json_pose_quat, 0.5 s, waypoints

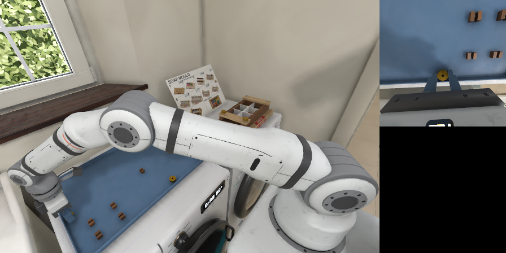R 632 432 879, -1 -1 -100, -100 -7 1, 27. Base. Camera 78 351 1424, 61 -57 -54, -71 -70 -7
{"arm": {"position": [0.632, 0.432, 0.879], "rotation": [0.004, 0.731, -0.682, -0.001], "gripper": 0.027}, "base": [0.000, 0.000, 0.000]}

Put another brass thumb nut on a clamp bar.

{"arm": {"position": [0.621, 0.368, 0.932], "rotation": [0.004, 0.744, -0.668, -0.002], "gripper": 0.000}}
